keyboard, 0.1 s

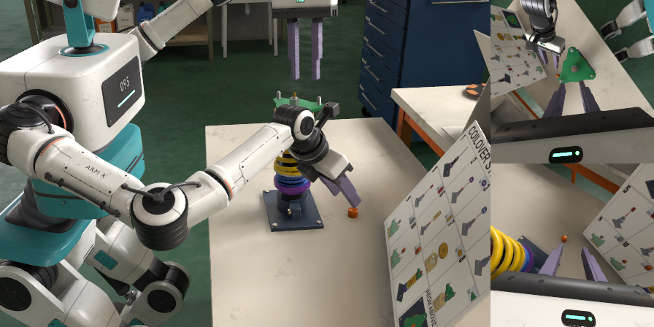R 205 574 948, 48 81 34, 56 1 -83, 48. L 124 342 1073, 3 99 -17, -90 10 43, 35. Base. Camera 670, -1 46 89, 100 2 0

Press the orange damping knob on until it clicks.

R> d8 f12 w16 q4 l1 L> d5 w6 k3 q7
